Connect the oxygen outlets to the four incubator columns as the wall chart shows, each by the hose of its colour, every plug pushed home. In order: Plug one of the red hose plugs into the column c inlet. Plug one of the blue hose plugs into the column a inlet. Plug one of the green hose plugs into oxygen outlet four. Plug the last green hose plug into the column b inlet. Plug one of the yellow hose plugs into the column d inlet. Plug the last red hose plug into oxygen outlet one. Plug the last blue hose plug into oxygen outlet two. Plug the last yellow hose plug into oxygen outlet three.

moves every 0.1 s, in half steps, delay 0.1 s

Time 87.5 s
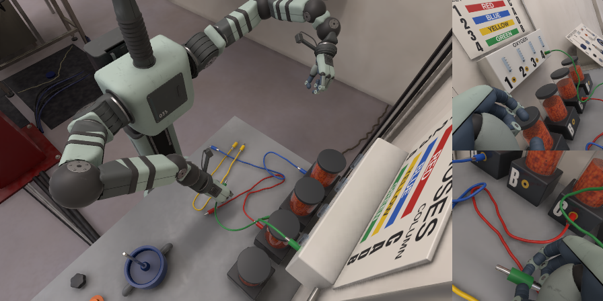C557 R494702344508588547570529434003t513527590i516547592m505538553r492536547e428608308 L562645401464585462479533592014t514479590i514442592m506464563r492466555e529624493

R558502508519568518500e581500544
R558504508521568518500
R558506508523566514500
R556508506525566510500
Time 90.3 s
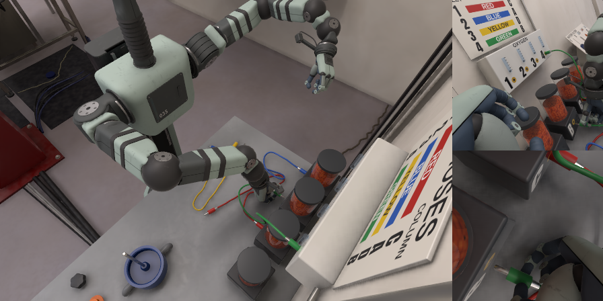C557 R537709342577556530454581464003t514527590i518547592m505538552r492536547e456628321 L562645400464585462479533592014t514479590i514442592m506464563r492466555e529624493

R501494492
R502496493
R505498493
R506498495
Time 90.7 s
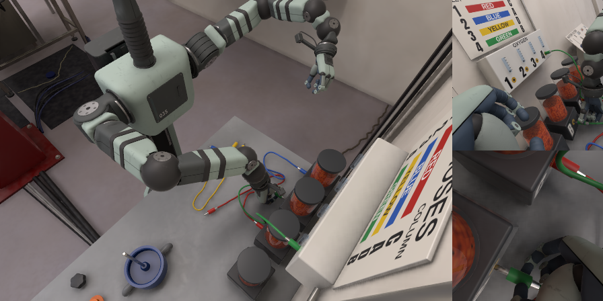C557 R538708340577556530454581464003t514527590i518547592m505538552r492536547e456628322 L562645401464585462479533592014t514479590i514442592m506464563r492466555e529624493

R505498496
R503496497
R503496497500500500500t502511495i500490494m500500501
Rt502512494i500488493
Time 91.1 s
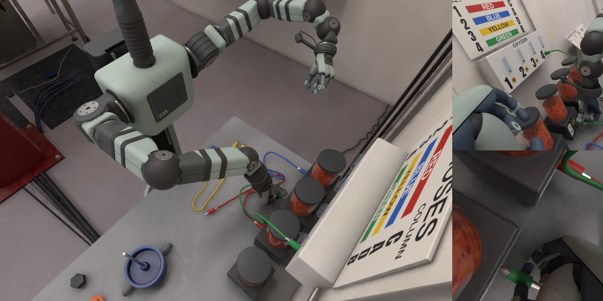C557 R539708340577557530454581464003t514527590i519547592m505538552r492536547e457628322 L562645401464585462479533592014t514479590i514442592m506464563r492466555e529624493

Rt502514493i499487491
R502496499t503516492i499485490
Rt504517491i502484489
R500498500t504518490i502483488
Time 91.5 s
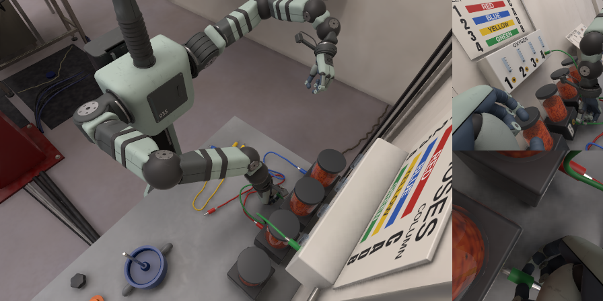C557 R539708340577557530454581464003t513528590i516547592m505538553r492536547e457628323 L562645401464585462479533592014t514479590i514442592m506464563r492466555e529624493

R505498496501504502500
R508496493503508503500
R512496489503508503500
R512496489503506503500
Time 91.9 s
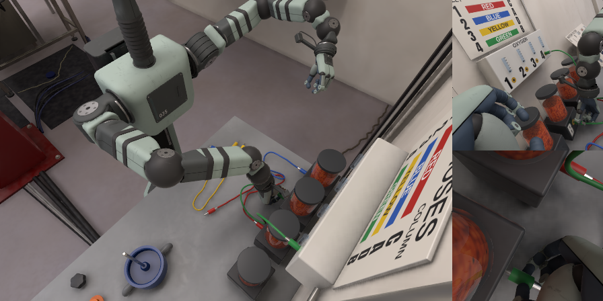C557 R541708339577558528451581467002t512528590i516547592m505538553r492536547e459629324 L562645401464585462479533592014t514479590i514442592m506464563r492466555e529624493

R514496488501504502500
R514498485
R512498487
R509498489
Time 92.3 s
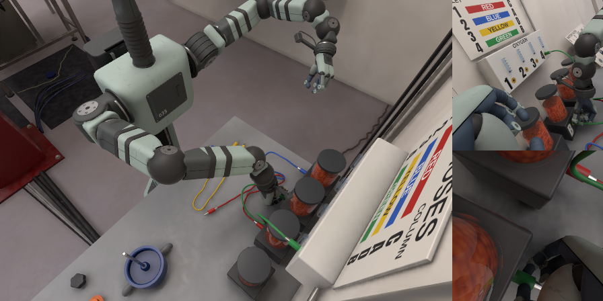C557 R542707338576559527450580469002t511528589i516547591m505538553r492536547e460629326 L562645401464585462479533592014t514479590i514442592m506464563r492466555e529624493

hold
hold
R503498495t505514494i502486492
R500498497t502505498i500494497
R500498500t500499500i500499500
